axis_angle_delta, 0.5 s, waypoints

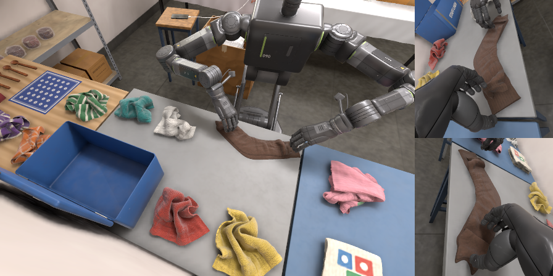R 418 -156 816, 0 1 -100, 61 79 0, 60, tips 15 9 124, 21 84 125, 4 84 125, -13 85 121, -27 86 109. L 478 160 851, 0 0 -100, -26 97 0, 55, tips 14 -12 125, 21 -82 125, 4 -82 126, -13 -82 122, -28 -85 109. Base. Camera 964 -108 1514, -53 -14 -84, -25 97 0

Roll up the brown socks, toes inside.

right position: 0.2 0.3 -1.8; rotation: -0.62 0.37 0.70 0.7; gripper: 5.6; thumb: 0.0 0.3 0.0; index: 0.0 -0.2 0.0; middle: 0.0 -0.2 0.0; ring: 0.0 -0.2 0.0; little: 0.0 -0.2 0.0
left position: 0.0 0.0 0.0; thumb: 0.0 0.0 0.0; index: 0.0 0.0 0.0; middle: 0.0 0.0 0.0; ring: 0.0 -0.1 0.0; little: 0.0 0.0 0.0
base: 0.0 0.0 0.0
